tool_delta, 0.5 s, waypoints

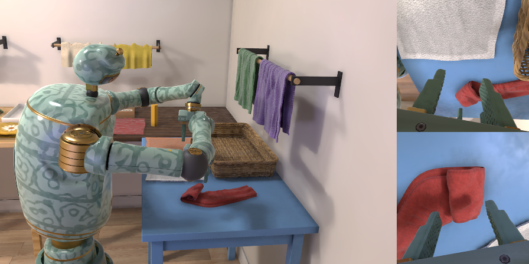R 18 624 1278, -5 100 3, -97 -5 24, 60. L -13 554 1498, -5 94 -34, 99 0 -17, 47. Base. Camera 715, 1 33 94, 100 -4 0

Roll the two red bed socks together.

R500501499516502495500 L500500500 B500500500
